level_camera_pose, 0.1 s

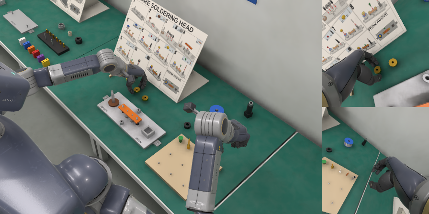R 193 905 653, 0 100 0, 74 0 67, 30, tips 15 24 124, 24 69 125, 6 69 125, -10 40 66, -22 39 59. L -105 1079 1073, 0 100 0, -74 0 -67, 33, tips 15 -23 124, 24 -71 125, 6 -71 125, -10 -40 66, -21 -39 60. Base. Camera 1097, 0 74 67, 100 0 0
R548726413500600500574500567030t500500500i500500500m500500500r500500500l500500500 L474770518500600500426500433033t500500500i500500500m500500500r500500500l500500500 B500500500

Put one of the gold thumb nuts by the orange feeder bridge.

Rt499500500i500501500m500501500 L474770518500600500426500433027t500495500i500505500m500505500l501500500
